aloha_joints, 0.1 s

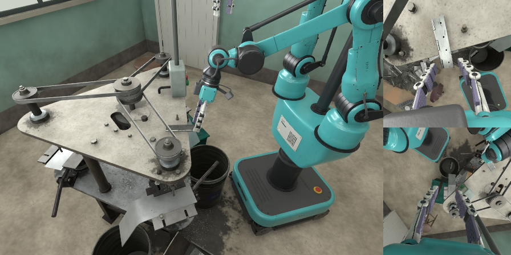R joints -1 6 59 0 90 -109, 449 -169 1242, 0 0 -100, 94 34 0, 46. L joints -18 22 118 -12 76 5, 605 51 911, 30 12 -95, -22 -96 -19, 56. Torso joints 32. Camera 774 646 1458, -18 -71 -68, -97 24 0
[-0.308, 0.384, 2.055, -0.216, 1.321, 0.086, 0.48, -0.024, 0.101, 1.029, -0.003, 1.566, -1.897, 0.40, 0.032]

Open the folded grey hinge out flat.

[-0.300, 0.423, 2.105, -0.214, 1.319, 0.078, 0.48, -0.024, 0.101, 1.029, -0.003, 1.566, -1.897, 0.40, 0.032]
